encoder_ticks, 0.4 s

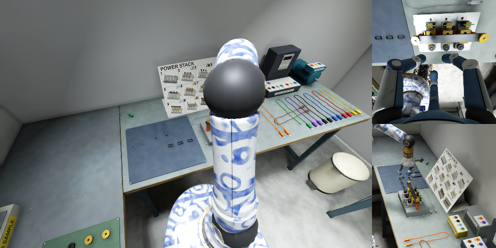R joints -18 20 -46 97 15 70 85, 474 -139 207, 0 0 -100, -45 -90 0, 38, tips 0 -27 146, 24 13 146, -23 14 146. Torso joints 523. Base. Camera 16 135 691, 64 -13 -76, -20 -98 0
1842,2278,1522,3147,2222,2845,3013,38,0,-27,146,24,13,146,-23,14,146,523,0,0,2048

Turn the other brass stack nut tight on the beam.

1848,2276,1520,3143,2219,2851,3006,39,0,-28,146,24,13,147,-22,14,146,523,0,0,2048
